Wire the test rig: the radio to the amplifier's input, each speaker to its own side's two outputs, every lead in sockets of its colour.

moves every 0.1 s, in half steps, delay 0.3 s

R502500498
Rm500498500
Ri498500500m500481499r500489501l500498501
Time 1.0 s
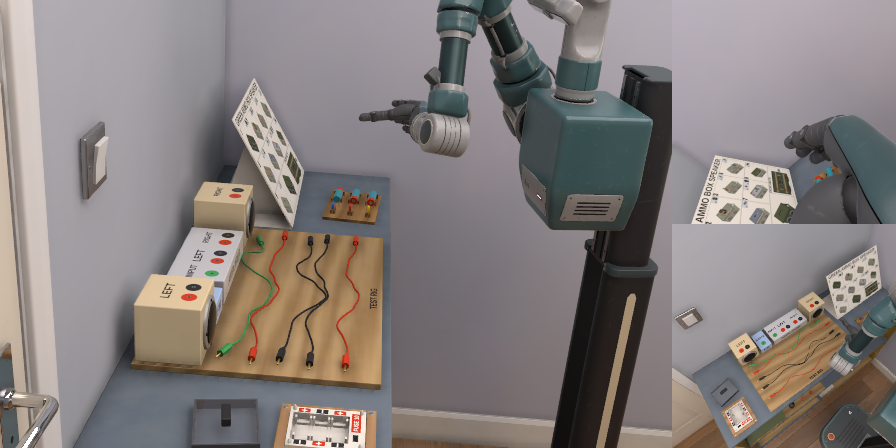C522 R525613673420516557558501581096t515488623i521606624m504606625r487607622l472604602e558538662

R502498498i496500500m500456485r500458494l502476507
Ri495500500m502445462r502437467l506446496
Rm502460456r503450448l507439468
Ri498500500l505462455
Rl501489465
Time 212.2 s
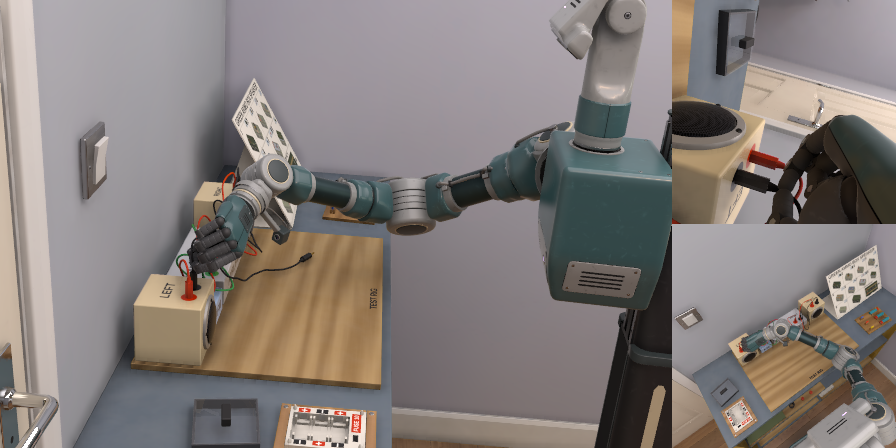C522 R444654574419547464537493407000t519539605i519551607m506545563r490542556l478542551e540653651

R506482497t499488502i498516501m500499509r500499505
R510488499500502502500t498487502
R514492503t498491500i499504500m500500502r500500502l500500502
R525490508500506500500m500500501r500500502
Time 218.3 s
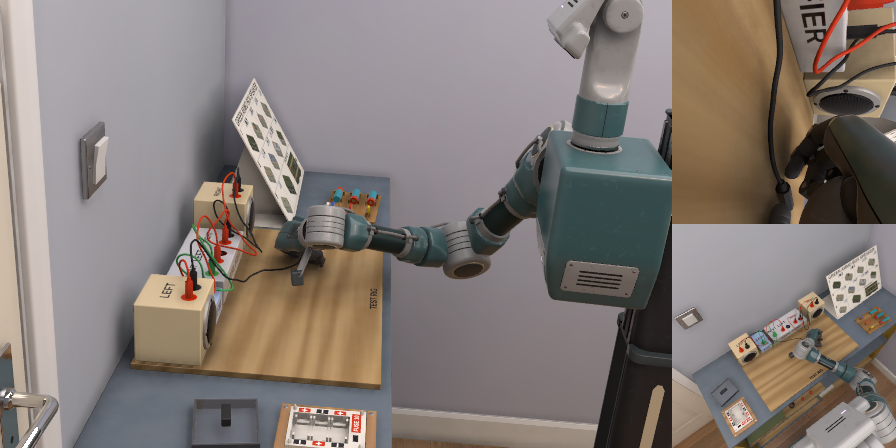C522 R491691663532572562414495550012t517528606i517567608m507543574r490541566l478539559e570676654

Rt501503500i500495500
Ri500495500
Rt500503500i500495500
Rt501503500i501495500
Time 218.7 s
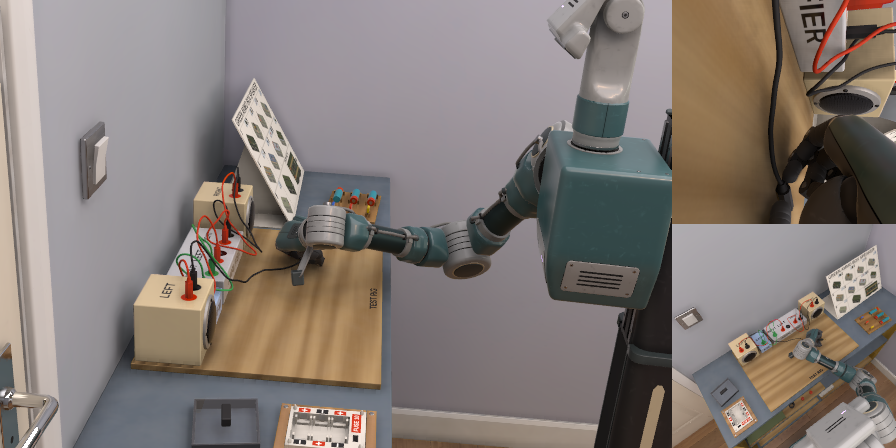C522 R491691663532572562414496550007t517531607i518561608m507543574r490541566l478539559e570676654

Rt501500499i501499499
Rt501503498i501497497m500500499r500500498l501500499
Rt501506497i501494496m500500497r500500497l501500497
Rt501504498i500496498
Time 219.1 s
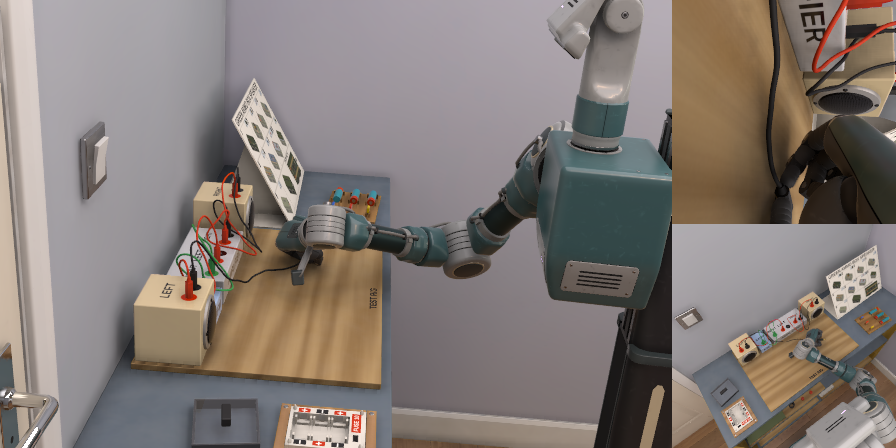C522 R491691663532572562414495550002t517533607i519557609m507543574r490541566l478539559e570676654

R502496498t501502499i500497499m500500497r500500497l500500497
R502494498m500500497r500500497
R502486498498500502500i501497498m500500497r500500497l500500498
R502472496494502505500t500502498m500500497r500500497l501501498
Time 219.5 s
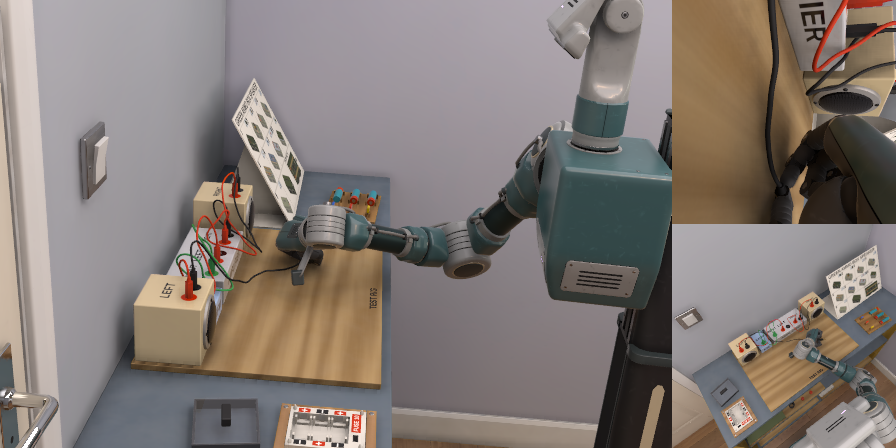C522 R491691663532572562414495550001t517534606i519556608m507543571r490540564l479539557e570676654

R500458496491504509500
R497446492485506515500m500500497r500501498l500501498
R497438490480508520500
R497432484474508524500e480492498
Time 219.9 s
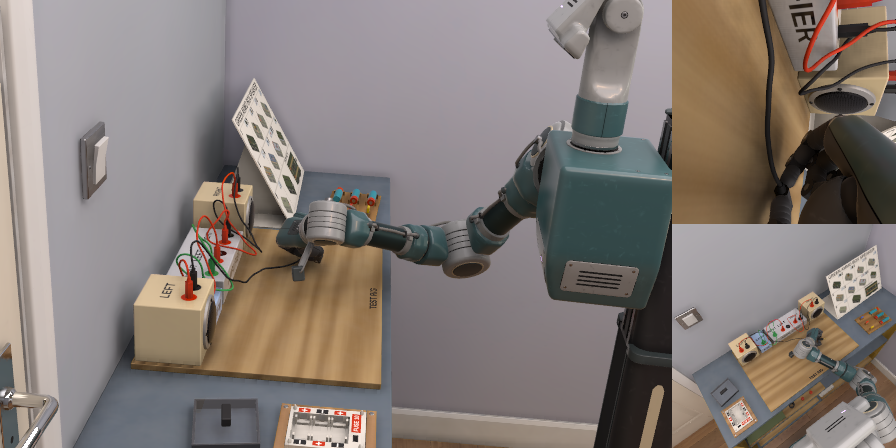C522 R491687663531574559414495551001t518534606i519557608m507543567r490540560l479540554e569675654

R492434481472510527500i500496498m500501498r499501498l500501499
R488436475472510527500
R481442472472510527500
R477446468472510527500
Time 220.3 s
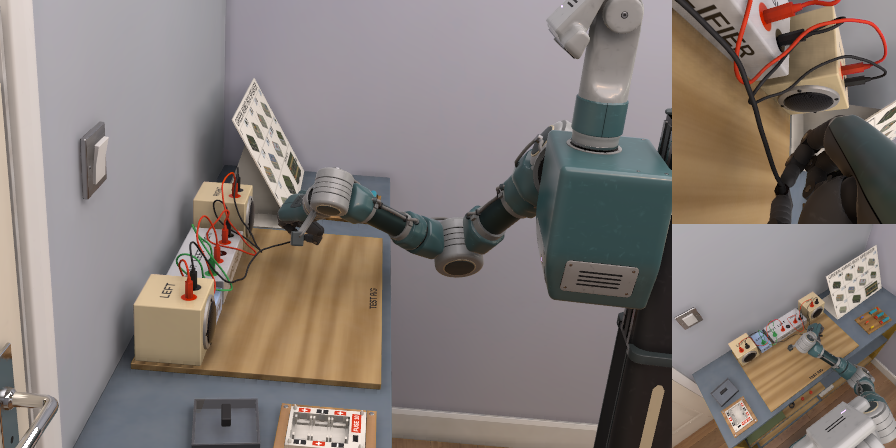C522 R490677661524584548418492556001t518534606i519557608m507543565r490541558l479541552e566674654

R473452466472510527500
R467458465472510527500
R463462465474510526500
R457470466474510526500
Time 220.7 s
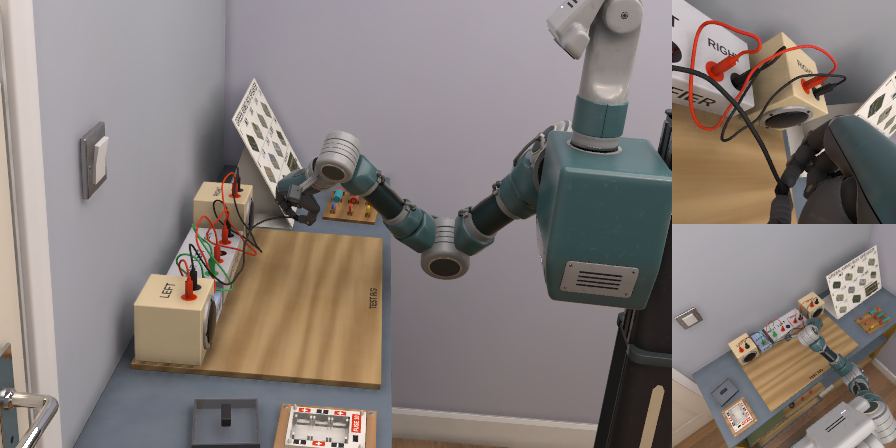C522 R486665655509595528424489564002t518534606i518557608m507544563r490542557l478542551e560673649

R453474468472510527500
R449482470472510527500
R448486475472510527500e483498469
R446496479472510527500e491498489
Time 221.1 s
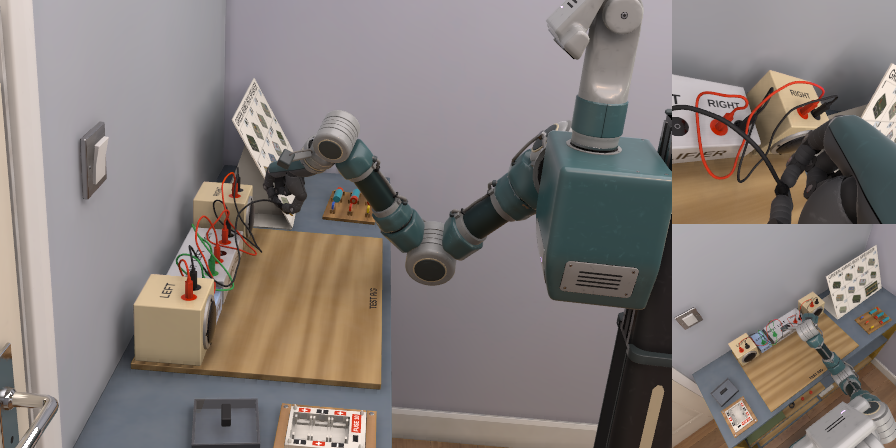C522 R477658648493599509431488572002t518534606i518557608m507544563r490542557l478542551e552673640

R444502481472510529500e498500498
R444512485472510529500t499502499r500501500e506504503
R447522487472510529500t499503498i501495497e512510495
R451534490474510526500t499504498i501494497r500501499e520518494
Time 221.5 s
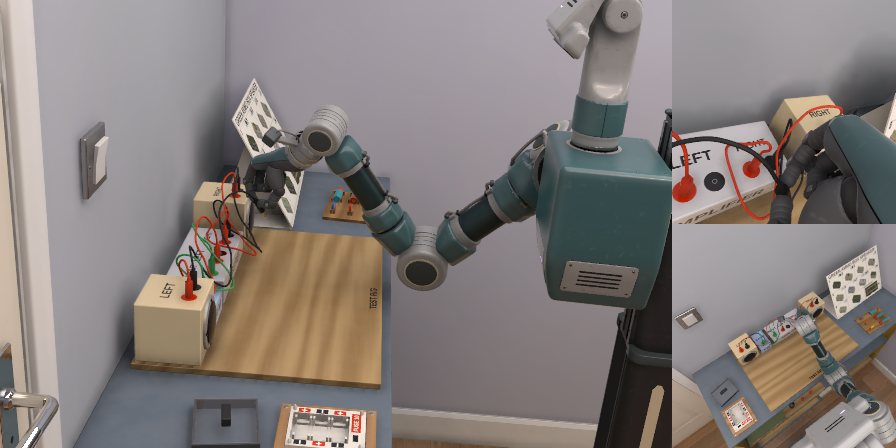C522 R465655642475596490439492578002t518534606i518557608m507544563r490542557l478542551e548672634

R459542492474508526500t500505497i501493496e526522500
R469542495478508522500t500506497i501492496m500501499e530522499
R482538498483506518500t501507496i502491495
R491526495491504511500t500505497i501493496l500500499
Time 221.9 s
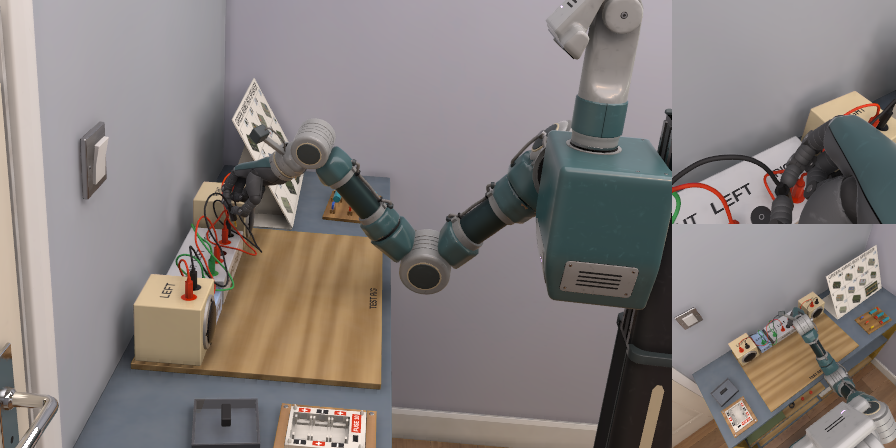C522 R453659639456586475446497584002t517534606i518557608m507544563r490543557l478542551e550674633

R498516496t500502499i501496498
R500506498498500502500t500501499
Rm500500501l500500501
Rt501503498i501495498
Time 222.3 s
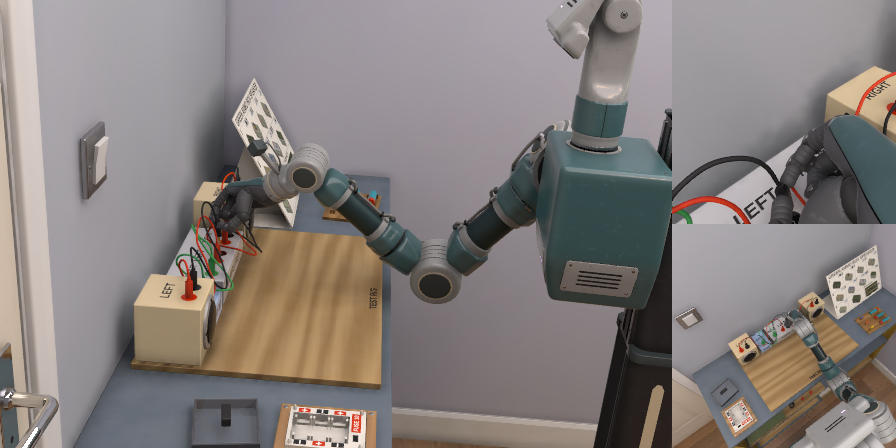C522 R448667638445576467450501587002t517534606i518557608m507545563r490543556l478542551e555678632

R502498498
hold
R504502500500504504500e507502507
R506506499499506508500e515506513
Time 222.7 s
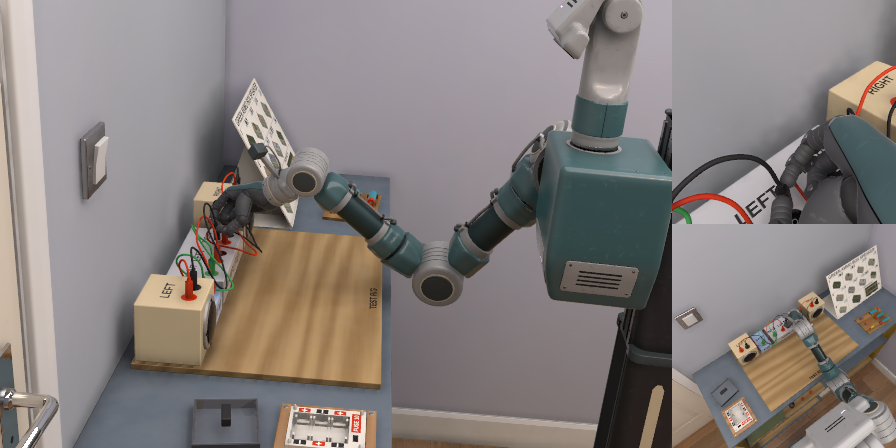C522 R447668638444576466450502587002t518534606i519557608m507545563r490543556l478542551e556679632

R508510501499508510500
R508512501499508512500e525512508
R508510501499506510500
R508508501499504508500
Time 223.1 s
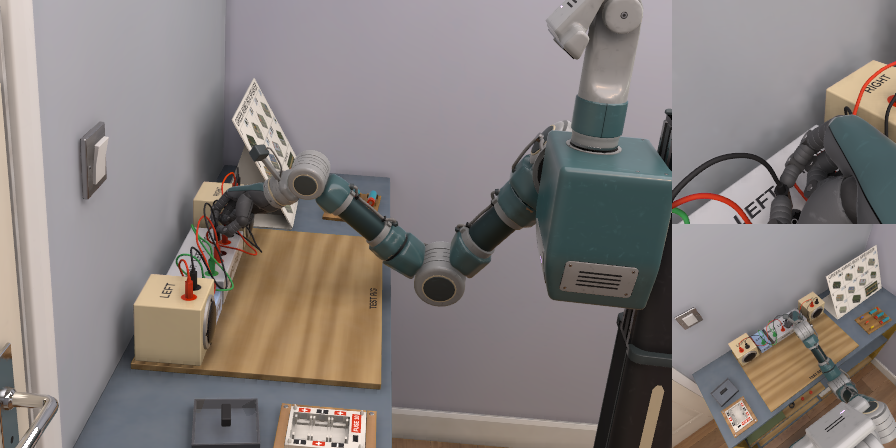C522 R448668638441574467452501588002t518534606i519557608m507545563r490543556l478542551e557680633

hold
hold
Rt500504498i501495498l501500500
hold
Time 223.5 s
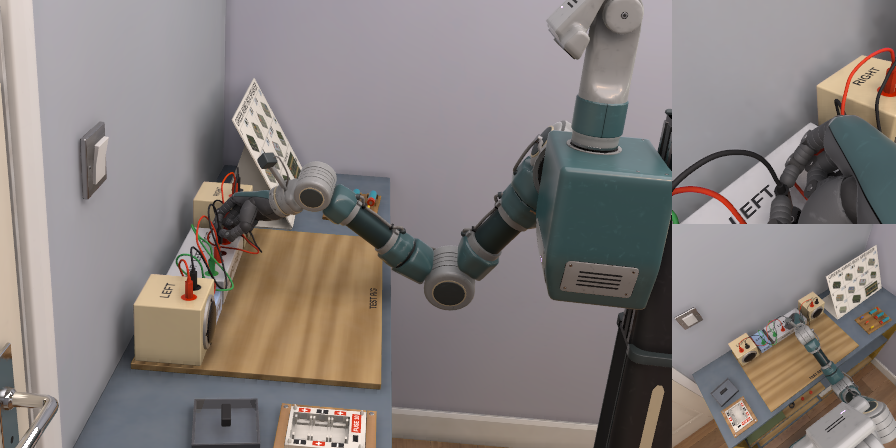C522 R449670639435569469456498590002t518534606i519557608m507545563r490543556l478542551e562682634

hold
Ri500494497m500499500
hold
R504498498
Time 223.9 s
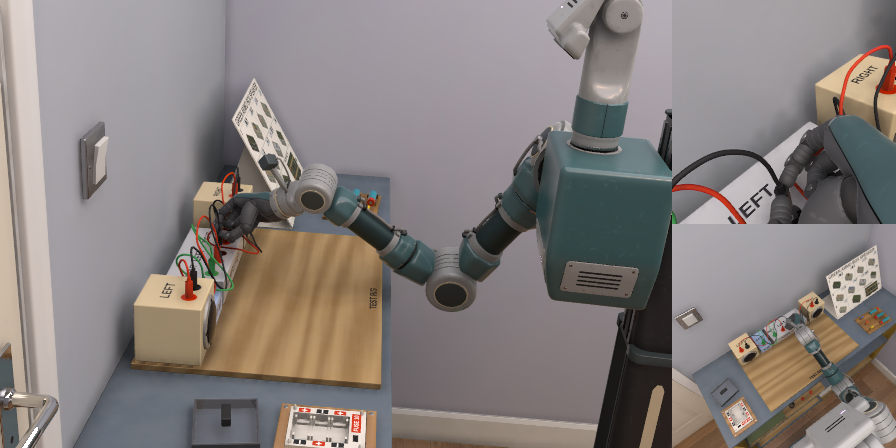C522 R449671639434569470457498590002t518534606i519556608m507545563r490543556l478542551e562682634

R506498497
hold
hold
hold
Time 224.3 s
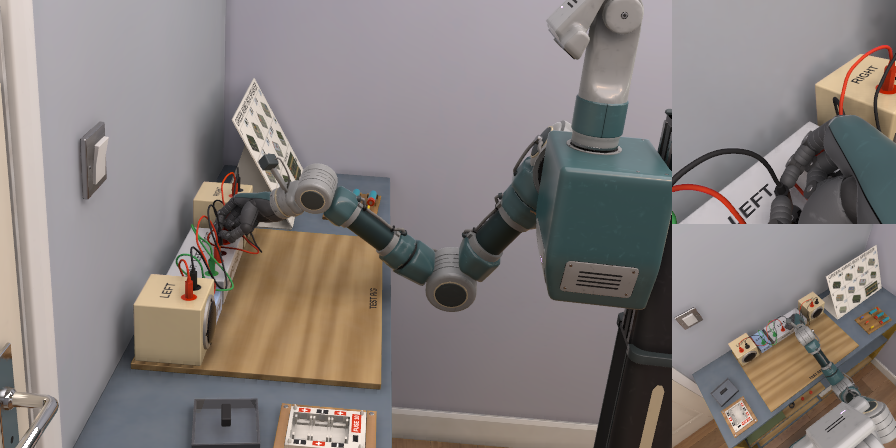C522 R449670639434569470456498590002t518534606i518556608m507545563r490543556l478542551e562682634

R502502498
R502506498
R502508498
R502506498
R502504498
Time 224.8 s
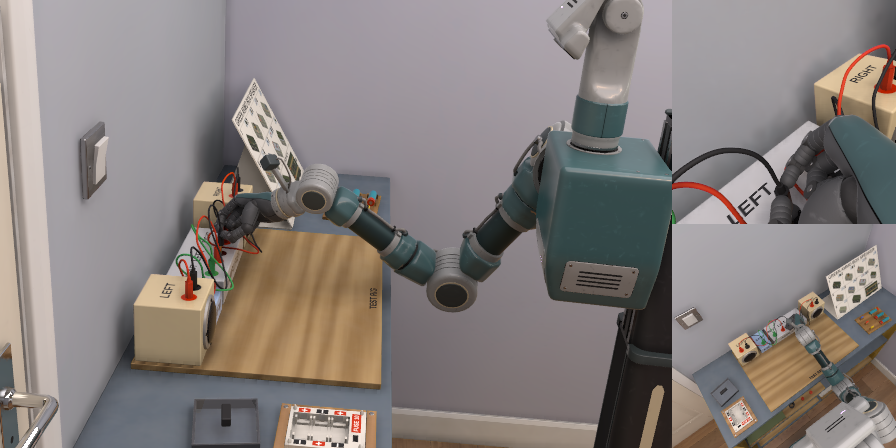C522 R449671639434569470456498590002t518534606i518556608m507545563r490543556l478542551e563683634

Rt500505497i501493497
Rt500506497
Rt501507497i502492496
Rm500501499
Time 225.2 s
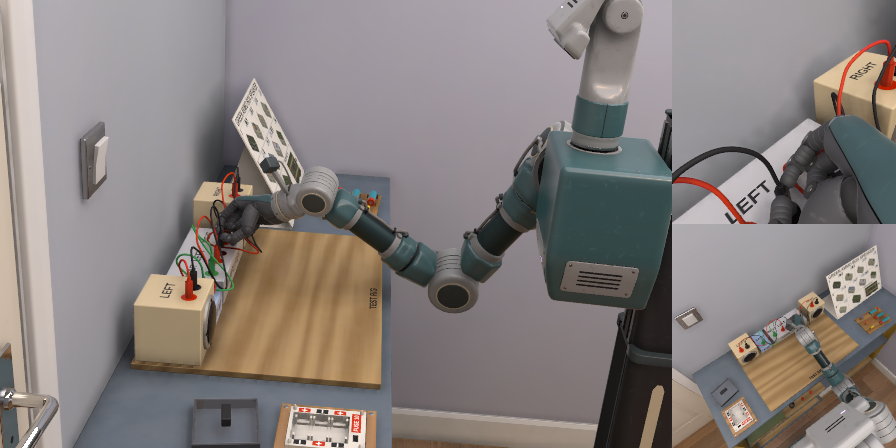C522 R449672639434569470457498590002t518534606i518556608m507544563r490543556l478542551e563683633

Rt500505498i501494497
hold
R500500498m500500501
R500504498
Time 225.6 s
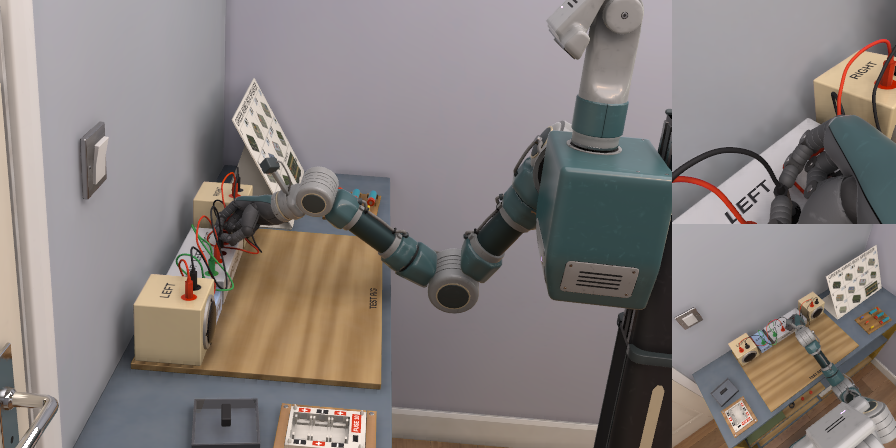C522 R449672639434569470457498590002t518534606i520556608m507545563r490543556l478542551e563683633

R502506498
R502510498t501507497i502493496
R502510498t501508496i502492495m500500499
Rt501509496i501491495
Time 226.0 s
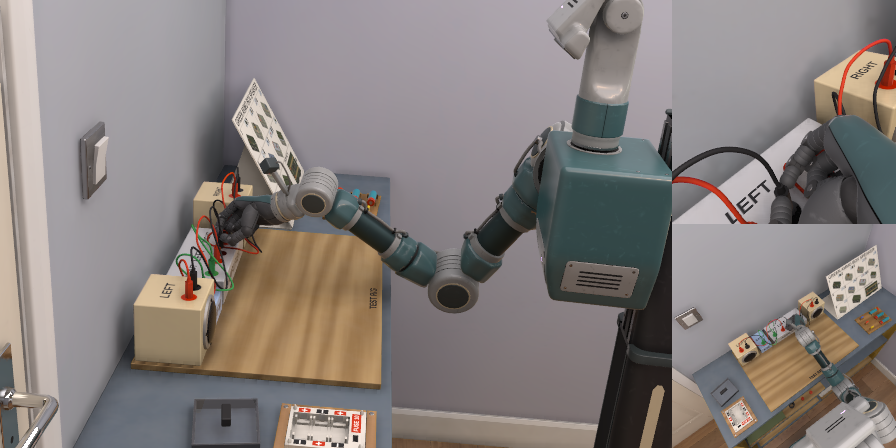C522 R449672639434569470457498590002t517534607i519556608m507545563r490543556l478542551e563683633

Rt501510495i501490494
hold
hold
hold
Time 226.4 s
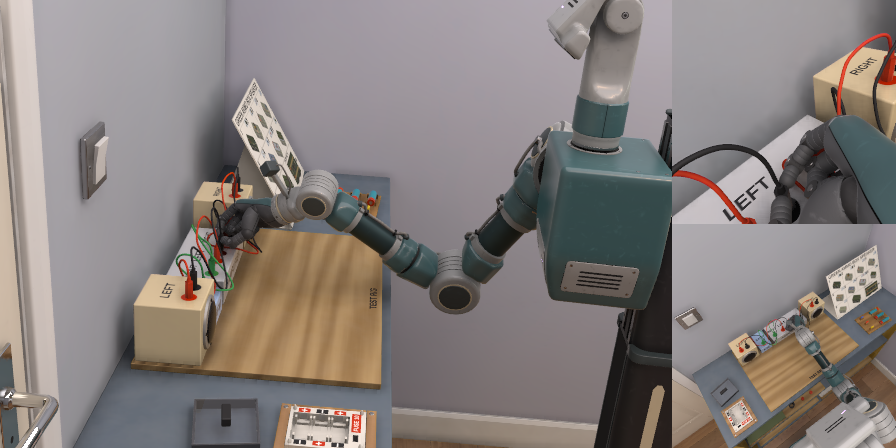C522 R449673639434569470457498590002t518534607i518556608m507545563r490543556l478542551e564683633

Rm500500501
R500498498t500505497i500496497m500499505r500499502l500500501
R500496498t500500499i499503499m500498508r500498506l500499504
R500492498t500498500i499506499m500497509r500497507l501498505
R500482496i499506500m499500508r500499507l500499504
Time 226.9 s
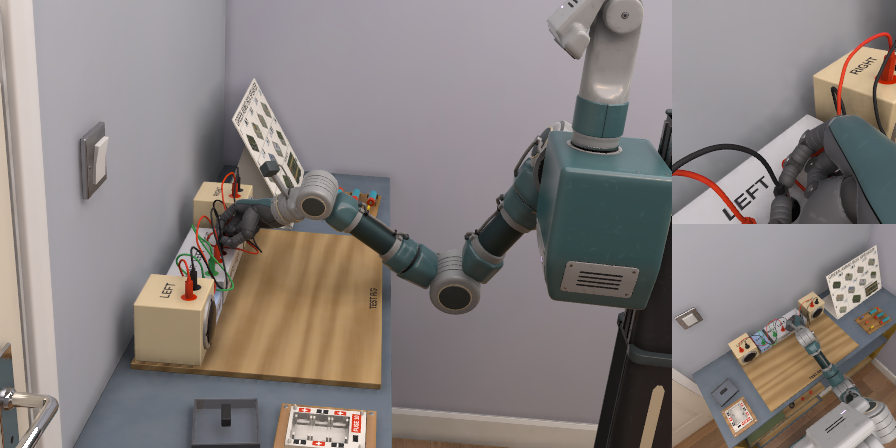C522 R449674639434569470457498590002t518534607i520556608m507545563r490543556l478542551e564683633

R500472496t500503499i500497499l501499505
R500474496t501510496i501489496m500501499r500501500l501499501
R500482496t500502500i500499500m500501500r500500501l501499502
Rt500502501i500497501m500500501
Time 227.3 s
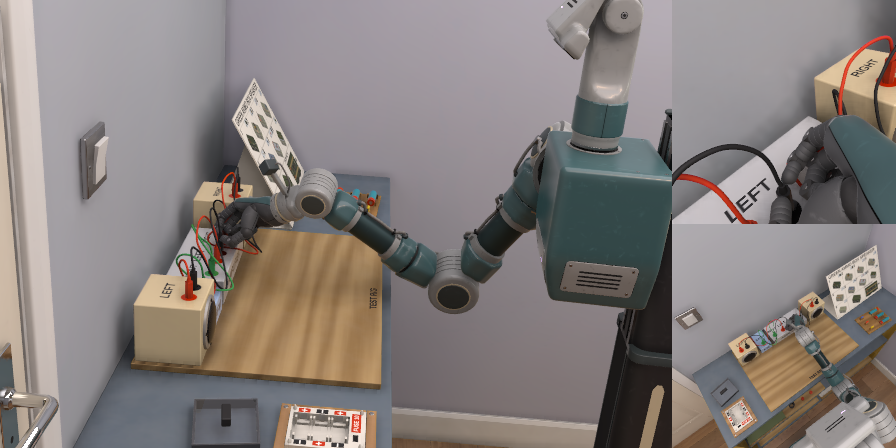C522 R449672639435569470457499590005t518532606i518561608m506542573r490540563l478540556e563683633

Ri500498502
R502500498t500501501
R502504498t500502501i501495500
R502506498t500504500i501495499
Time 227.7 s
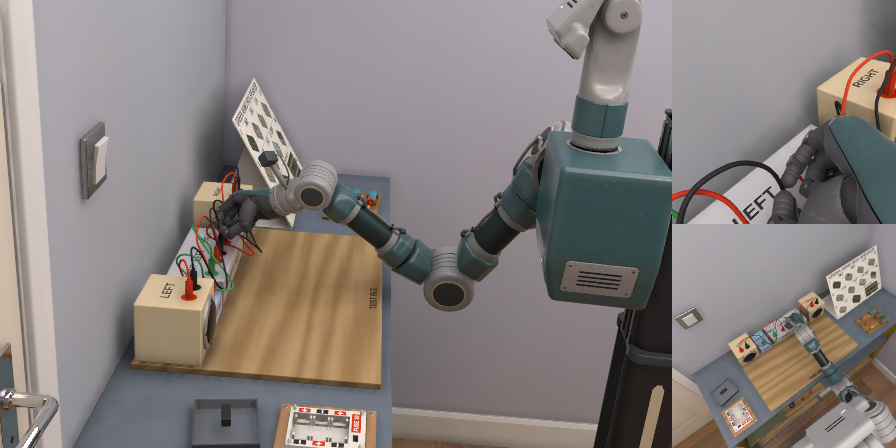C522 R449669639434569469456499590000t518537605i519557607m506544574r490540565l479539559e561682633

R502510498i501495499
R502516498t500501499i500498499
R504524498t501510494i502490494m500500498r500500498l500500499
R504530498t502517488i503484488m500500497r500500497l500500497
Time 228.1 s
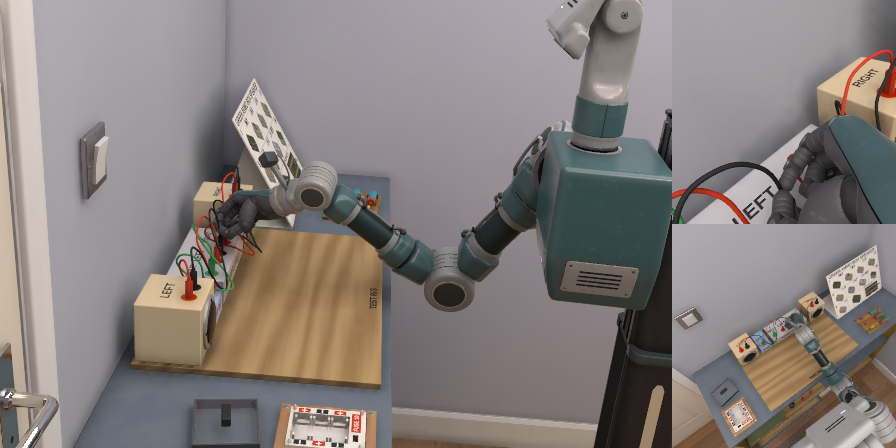C522 R449669639434569469456498590000t518539607i519553608m506543575r490540566l479539559e562682633

R504534498t503521486i505481485m500500497l501500497
R506540497t502518489i504483488m500500497r500500497
R506542495t501515491i503485491m500500497r500500497l501501498
R508540495t501514493m500500497l500500498
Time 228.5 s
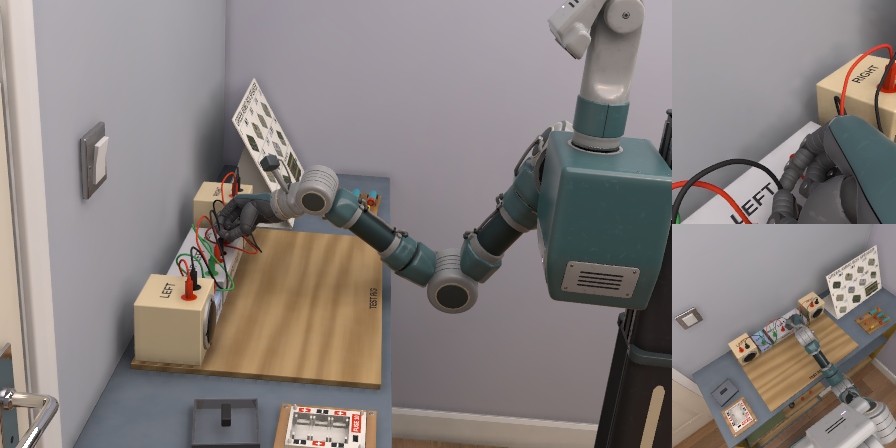C522 R449671638433568470456498590000t518539605i519552607m506543573r490540564l479539558e563683633

Rm500500497r500500497l500500498
Rt501514492i503485491m500500497l500501498
Rt501515491i503484490m500500497r500501498
Rl500501499
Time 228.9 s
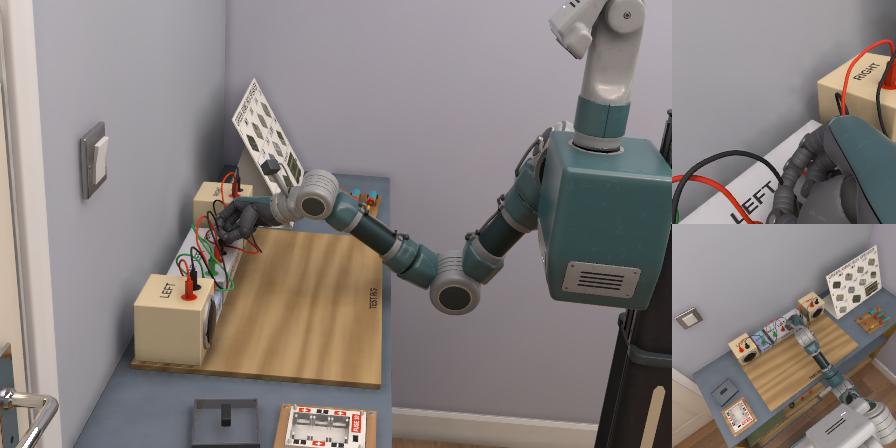C522 R449672638433567470456497590000t519541604i520552606m506543569r490540561l479540555e564683632

R508544497t501516491m500501498r500501499l500501499
R508546497t501516490i503483489r500501498l500501499
Rt501517490m500501498
R508542497t501517489i503482488r500501499
R504526498t501518489r499501499l500500499e504502504
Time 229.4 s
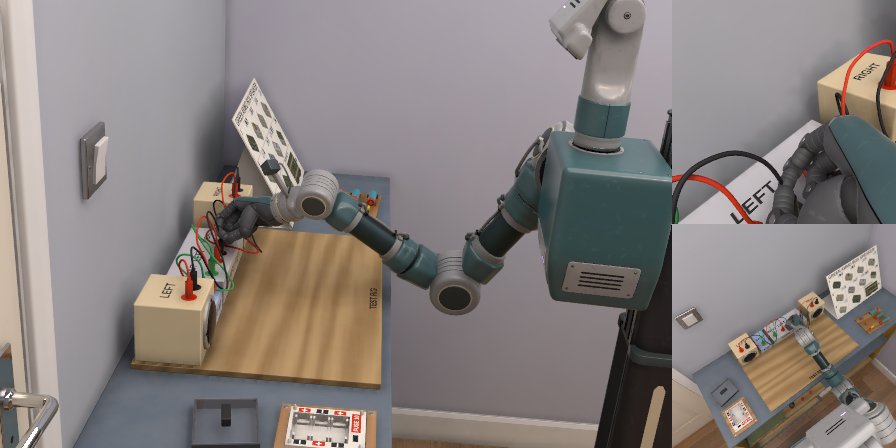C522 R449672638433567470456497590000t519542604i520552606m506544565r490541558l479541553e564683632

R502506500t501517489e495496507
R502496500t500511493i502489492m500500502r500500501l501499501
R502488500t499498500i500503498m500499507r501497503l501497503
R504486500t498489500i498514500m500499509r500499505l501498507
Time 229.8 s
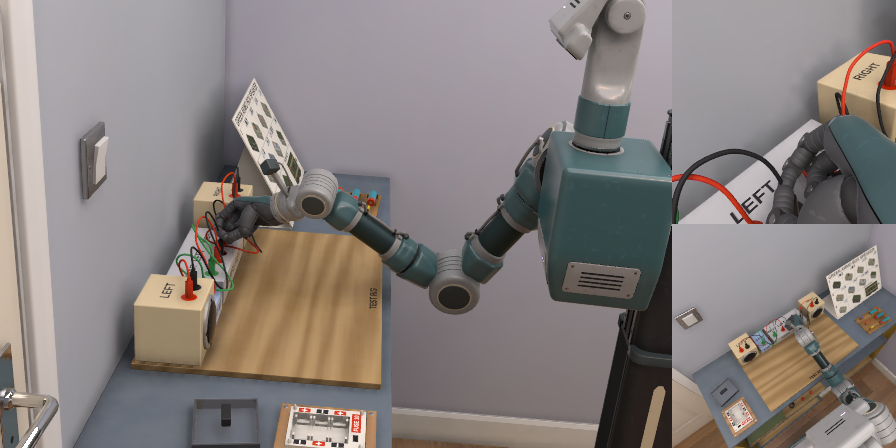C522 R449672638434568470456497590000t519542604i520552607m506545563r490542557l478541551e563683633

R506488499t498486502i498515501m500500505r500499504l500499506
R508488501t499487502i498513502m500500502r500500503
R512488503t500494501i499504501m500500503r500500502
R527478508t500499500r500500502l500500502
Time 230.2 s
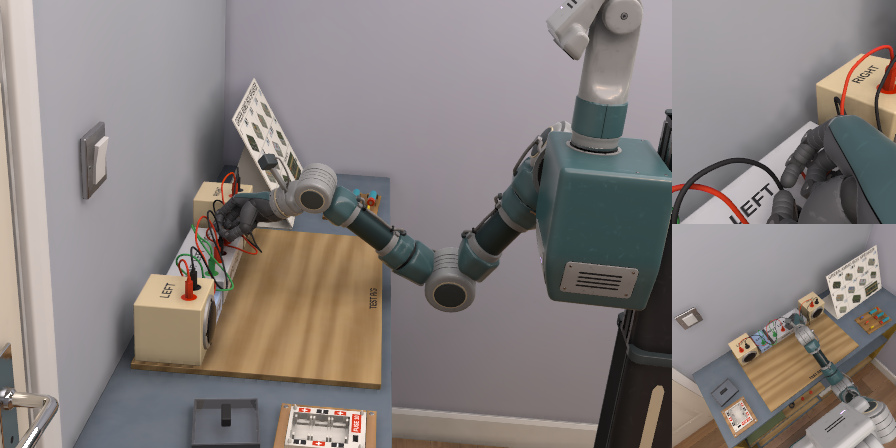C522 R449670639435569470457499590002t518535605i519560606m506543571r490541561l479539556e562682633

R543468514r500500502
R564456522t500501500i500499500r500500502
R581452527r500500502
R595454530e544504538
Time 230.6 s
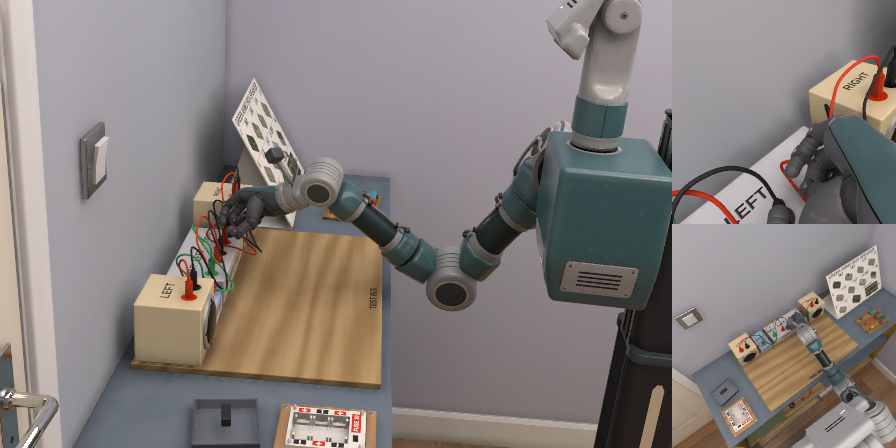C522 R452667640434569470457498590014t517527606i517567608m506543574r490540564l478539559e563682634

R603460529500500498500e552504540
R607464531e558504537
R607470531e563504531
R609476530e569506528
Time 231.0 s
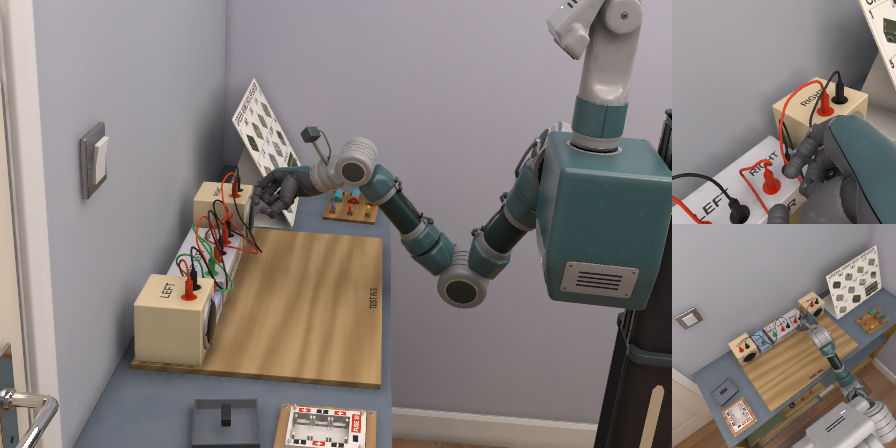C522 R469657647434569470457498590013t517527606i517567608m506543574r490540566l478539560e570684640

R609478528e572506524
R601482525e568504516
R586486522e561502509
R562492515e545502504
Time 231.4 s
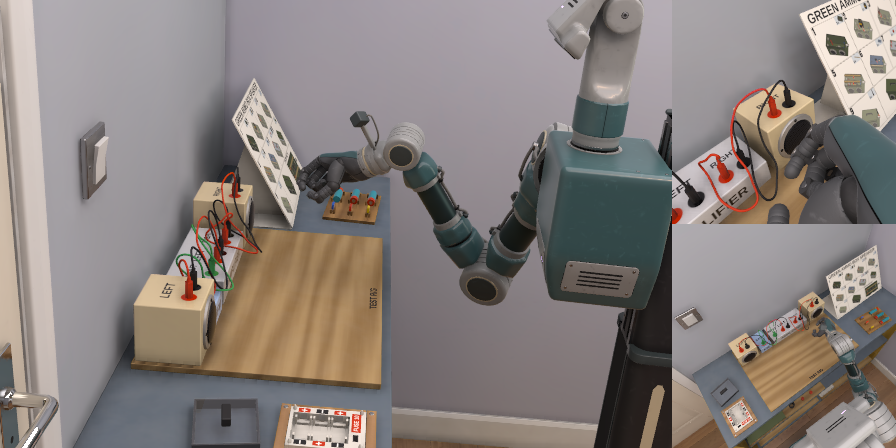C522 R491651653434569470457498590013t517527606i517567608m506543574r490540566l478539560e582685647

R539494509
R518498502
hold
hold
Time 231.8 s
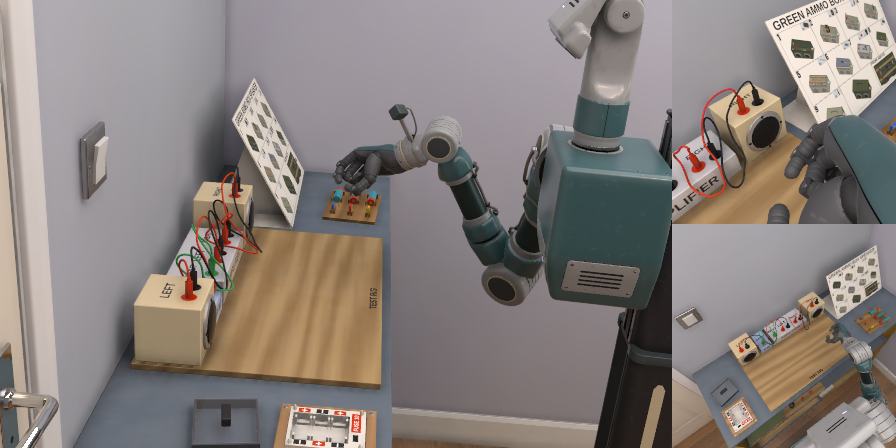C522 R507649658434569470457498590013t517527606i517567608m506543574r490540566l478539560e595685649

hold
R502498498
hold
hold
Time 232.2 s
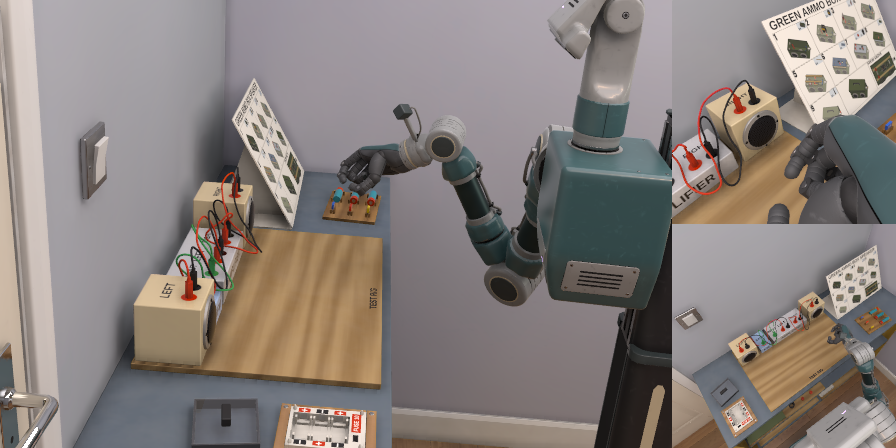C522 R508649658435569470457498590013t517527606i517567608m506543574r490540566l478539560e596685649

hold
hold
hold
hold
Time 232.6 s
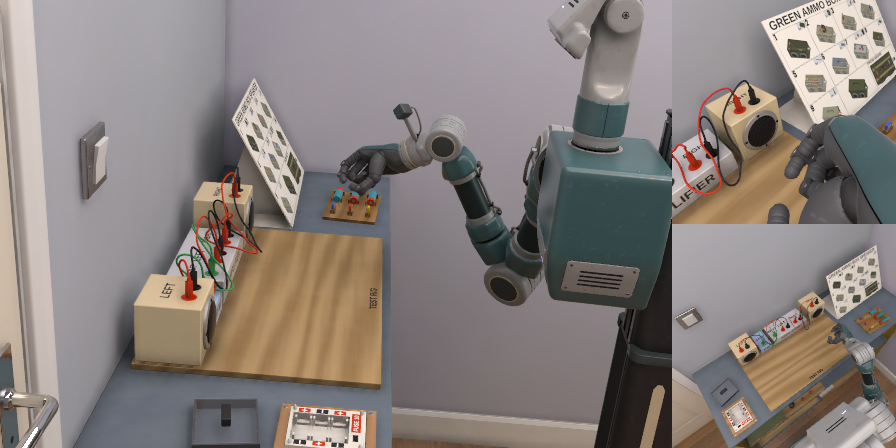C522 R508648658435569470457499590013t517527606i517567608m506543574r490540566l478539560e596685649

hold
hold
hold
hold
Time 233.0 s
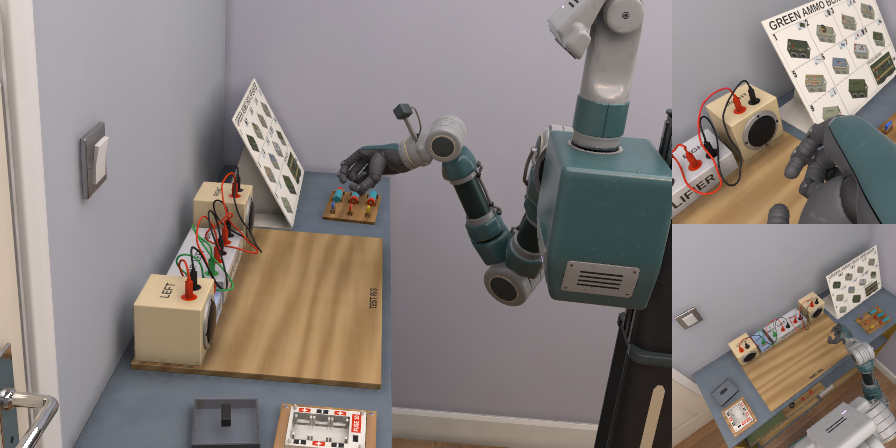C522 R508648658435569470457499590013t517527606i517567608m506543574r490540566l478539560e596685649

done
